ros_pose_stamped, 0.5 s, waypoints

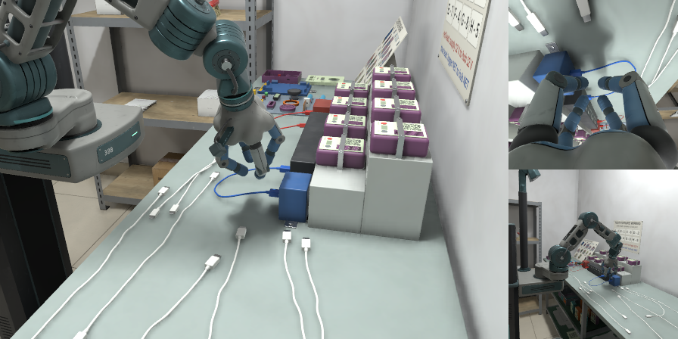R 518 -34 906, 6 40 -92, -61 74 28, 30, tips 0 -24 157, 24 0 157, 0 24 157, -24 0 157. Base. Camera 743 -795 1276, -26 86 -44, 96 28 -1
pose: {position: {x: 0.5178, y: -0.0343, z: 0.9056}, orientation: {x: -0.309, y: 0.929, z: 0.183, w: 0.093}}
gripper: {position: 0.0297}
thumb: {thumb_x: 0.0000, thumb_y: -0.0245, thumb_z: 0.1572}
index: {index_x: 0.0243, index_y: 0.0000, index_z: 0.1572}
middle: {middle_x: 0.0000, middle_y: 0.0242, middle_z: 0.1574}
ring: {ring_x: -0.0245, ring_y: 0.0000, ring_z: 0.1572}
base: {forward: 0.0000, left: 0.0000, turn_left: 0.000}

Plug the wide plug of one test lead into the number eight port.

pose: {position: {x: 0.5149, y: -0.1247, z: 0.8782}, orientation: {x: -0.435, y: 0.875, z: 0.204, w: 0.067}}
gripper: {position: 0.0300}
index: {index_x: 0.0244, index_y: 0.0000, index_z: 0.1572}
middle: {middle_x: 0.0000, middle_y: 0.0246, middle_z: 0.1573}
ring: {ring_x: -0.0246, ring_y: 0.0000, ring_z: 0.1571}
base: {forward: 0.0000, left: 0.0000, turn_left: -0.001}
